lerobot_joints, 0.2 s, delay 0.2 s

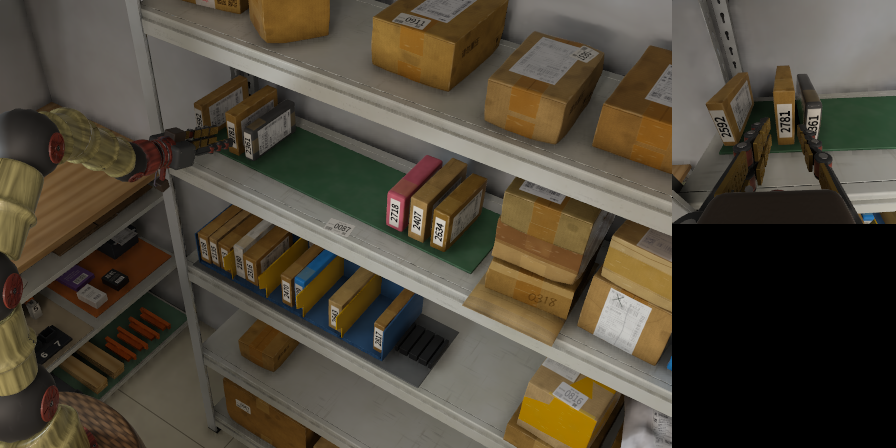R joints -28 7 49 79 52 -35 -35, 783 266 457, 94 0 -34, -1 -100 0, 39. Torso joints 394. Base. Camera -233 -797 1483, 61 43 -67, 58 -81 0
{"j1.pos": -28.5, "j2.pos": 6.7, "j3.pos": 49.5, "j4.pos": 79.5, "j5.pos": 51.8, "j6.pos": -35.1, "j7.pos": -35.4, "grip.pos": 30, "t1.pos": 393.7, "forward.pos": 0.0, "left.pos": 0.0, "turn_left.pos": 0.0}

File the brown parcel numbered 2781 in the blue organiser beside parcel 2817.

{"j1.pos": -27.5, "j2.pos": 9.2, "j3.pos": 48.7, "j4.pos": 77.1, "j5.pos": 51.2, "j6.pos": -34.2, "j7.pos": -35.5, "grip.pos": 30, "t1.pos": 393.7, "forward.pos": 0.0, "left.pos": 0.0, "turn_left.pos": 0.0}
